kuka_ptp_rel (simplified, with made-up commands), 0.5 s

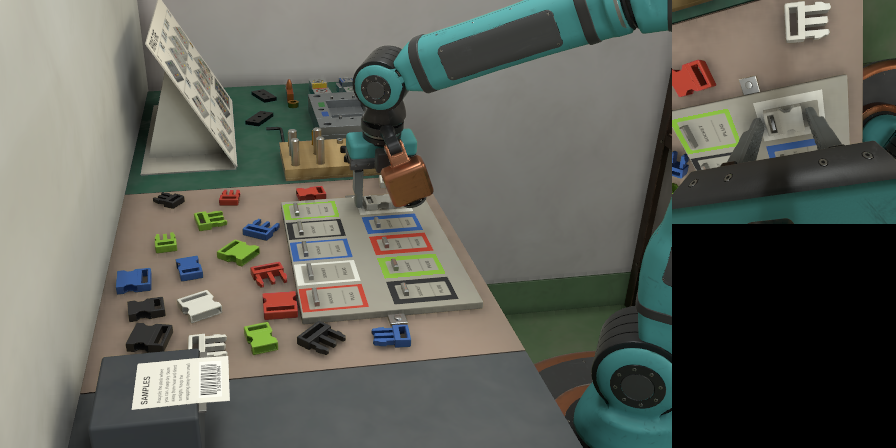R joints 37 -11 125 -7 62 -120, 416 -302 28, -1 -13 -99, -100 6 0, 59. Camera 756 857 614, -20 -86 -47, -97 23 -1

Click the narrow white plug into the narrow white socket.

PTP_REL {A1 0.11, A2 -0.52, A3 -1.92, A4 0.02, A5 2.70, A6 1.57}
